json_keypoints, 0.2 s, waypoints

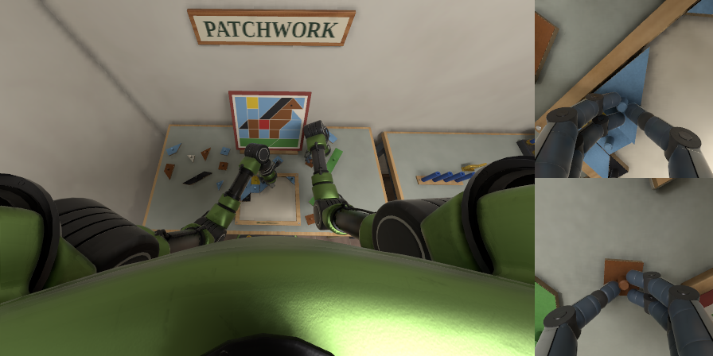R 510 -253 827, 5 11 -99, 41 90 12, 6, tips 0 -12 146, 12 11 147, -12 11 147. L 393 -6 841, 9 7 -99, -74 -66 -11, 1, tips 0 10 145, 12 -12 147, -12 -5 145. Base. Head -2 69. Camera 89 -3 1674, 36 -1 -93, -4 -100 0
{"right": {"points": [504.1, -266.2, 946.5, 504.6, -265.1, 825.8, 515.5, -241.3, 829.0], "thumb": [0.0, -12.5, 145.5], "index": [11.5, 11.4, 147.4], "middle": [-11.5, 10.6, 146.7]}, "left": {"points": [383.0, -14.6, 960.5, 385.5, -13.1, 840.0, 401.3, 0.9, 842.4], "thumb": [0.0, 9.7, 145.2], "index": [11.5, -12.1, 146.9], "middle": [-11.5, -5.3, 145.1]}, "base": [0.0, 0.0, 0.000], "head": [-0.037, 1.199]}

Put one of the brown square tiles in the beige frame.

{"right": {"points": [503.9, -266.5, 944.6, 505.1, -263.8, 824.1, 514.6, -242.9, 826.9], "thumb": [0.0, -12.6, 145.6], "index": [11.5, 10.5, 146.2], "middle": [-11.5, 5.6, 146.8]}, "left": {"points": [384.4, -11.9, 956.1, 387.3, -10.0, 835.7, 402.2, 3.2, 837.9], "thumb": [0.0, 6.3, 144.0], "index": [11.5, -5.5, 144.3], "middle": [-11.5, -5.2, 145.7]}, "base": [0.1, 0.0, 0.000]}
